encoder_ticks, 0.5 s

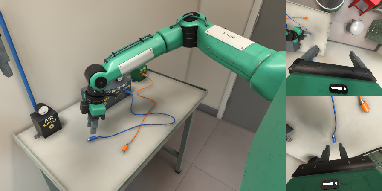R joints 100 29 -114 94 98 -58 -1, 632 -86 63, 10 20 -98, -89 45 0, 30. L joints 128 33 -106 89 -59 97 -127, 584 171 391, 0 0 -100, 0 100 0, 110. Torso joints 556. Base. Camera 202 221 544, 46 -69 -56, -83 -56 3
3181,2378,756,3119,3158,1390,2034,30,3506,2425,847,3056,1377,3154,603,110,556,0,0,2048

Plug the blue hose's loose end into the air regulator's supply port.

3167,2375,753,3114,3147,1400,2035,30,3505,2425,847,3055,1377,3154,603,110,556,0,0,2048
